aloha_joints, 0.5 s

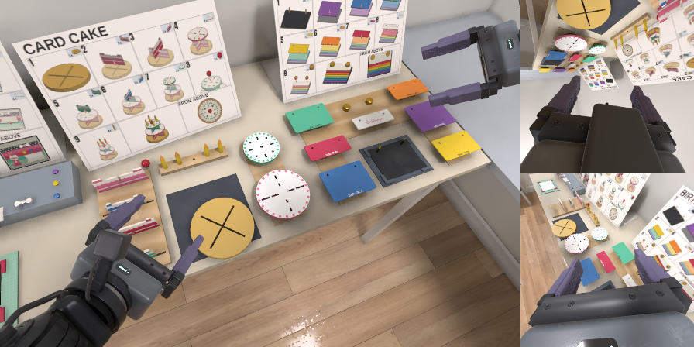R joints 18 119 -97 127 35 20 -130, 258 -459 285, 71 41 -58, 61 -77 20, 94. L joints 29 53 -62 117 -25 -9 -153, 420 46 225, 33 -79 -52, 93 18 31, 94. Torso joints 655. Base. Camera 231 82 646, 30 -41 -86, -75 -65 5
[0.504, 0.928, -1.078, 2.045, -0.441, -0.161, -2.673, 1.00, 0.318, 2.078, -1.692, 2.211, 0.616, 0.348, -2.276, 1.00, 0.655, 0.000, 0.000, 0.000]

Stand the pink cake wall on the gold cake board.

[0.454, 0.908, -1.072, 2.055, -0.402, -0.151, -2.585, 1.00, 0.314, 2.053, -1.565, 2.284, 0.502, 0.227, -2.278, 1.00, 0.655, 0.000, 0.000, 0.000]
